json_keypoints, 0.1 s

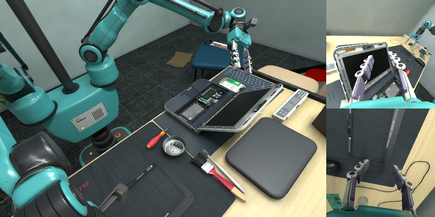R 719 -142 120, 0 0 -100, 100 1 0, 69. L 624 499 238, 62 -71 -33, -47 -68 57, 45. Camera 876 -50 620, -58 40 -71, 65 75 -11
{"right": {"points": [718.8, -142.8, 239.7, 674.1, -142.8, 119.7, 763.6, -141.9, 119.8]}, "left": {"points": [549.3, 583.9, 278.2, 609.0, 477.0, 256.9, 639.3, 521.0, 220.0]}}

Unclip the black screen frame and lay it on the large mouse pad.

{"done": true}
